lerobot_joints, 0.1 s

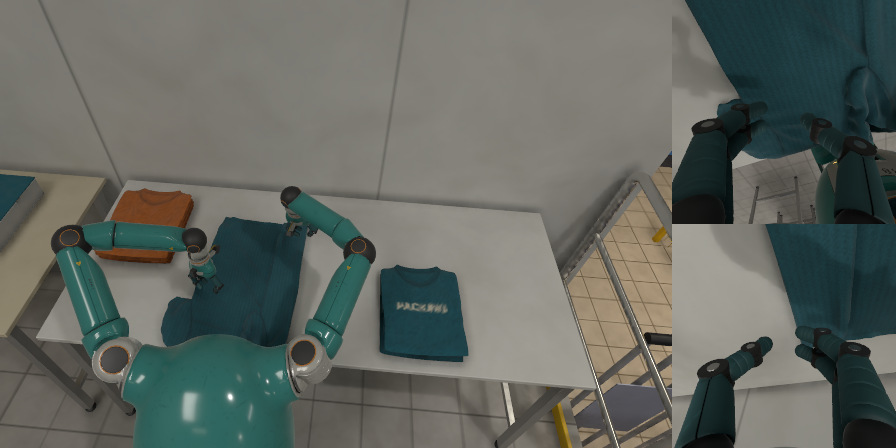R joints 123 58 -84 80 89 -87 -21, 641 -201 129, 21 -14 -97, 34 94 -6, 24, tips 0 -21 145, 12 20 146, -12 20 146. L joints 143 64 -101 122 -67 73 -40, 406 99 127, 0 0 -100, -51 -86 0, 36, tips 0 27 145, 12 -26 147, -12 -26 147. Torso joints 375. Base. Camera -393 -255 1332, 67 -4 -74, -2 -100 4
{"right_j1.pos": 123.0, "right_j2.pos": 58.4, "right_j3.pos": -84.4, "right_j4.pos": 80.4, "right_j5.pos": 89.2, "right_j6.pos": -87.1, "right_j7.pos": -21.4, "right_grip.pos": 19, "right_thumb_x.pos": 0.0, "right_thumb_y.pos": -21.4, "right_thumb_z.pos": 145.2, "right_index_x.pos": 11.5, "right_index_y.pos": 20.5, "right_index_z.pos": 146.3, "right_middle_x.pos": -11.5, "right_middle_y.pos": 19.8, "right_middle_z.pos": 146.2, "left_j1.pos": 143.2, "left_j2.pos": 63.6, "left_j3.pos": -100.6, "left_j4.pos": 121.6, "left_j5.pos": -66.7, "left_j6.pos": 73.1, "left_j7.pos": -39.8, "left_grip.pos": 29, "left_thumb_x.pos": 0.0, "left_thumb_y.pos": 26.9, "left_thumb_z.pos": 145.3, "left_index_x.pos": 11.5, "left_index_y.pos": -26.2, "left_index_z.pos": 146.8, "left_middle_x.pos": -11.5, "left_middle_y.pos": -26.3, "left_middle_z.pos": 146.8, "t1.pos": 375.3, "forward.pos": 0.0, "left.pos": 0.0, "turn_left.pos": 0.0}

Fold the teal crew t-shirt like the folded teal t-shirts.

{"right_j1.pos": 122.9, "right_j2.pos": 58.5, "right_j3.pos": -84.4, "right_j4.pos": 80.5, "right_j5.pos": 89.1, "right_j6.pos": -87.0, "right_j7.pos": -21.4, "right_grip.pos": 19, "right_thumb_x.pos": 0.0, "right_thumb_y.pos": -21.9, "right_thumb_z.pos": 145.1, "right_index_x.pos": 11.5, "right_index_y.pos": 21.0, "right_index_z.pos": 146.1, "right_middle_x.pos": -11.5, "right_middle_y.pos": 20.0, "right_middle_z.pos": 146.1, "left_j1.pos": 143.2, "left_j2.pos": 63.4, "left_j3.pos": -100.6, "left_j4.pos": 121.5, "left_j5.pos": -66.7, "left_j6.pos": 73.2, "left_j7.pos": -39.8, "left_grip.pos": 28, "left_thumb_x.pos": 0.0, "left_thumb_y.pos": 26.7, "left_thumb_z.pos": 145.2, "left_index_x.pos": 11.5, "left_index_y.pos": -26.2, "left_index_z.pos": 147.0, "left_middle_x.pos": -11.5, "left_middle_y.pos": -26.4, "left_middle_z.pos": 147.0, "t1.pos": 375.3, "forward.pos": 0.8, "left.pos": -4.5, "turn_left.pos": 6.8}
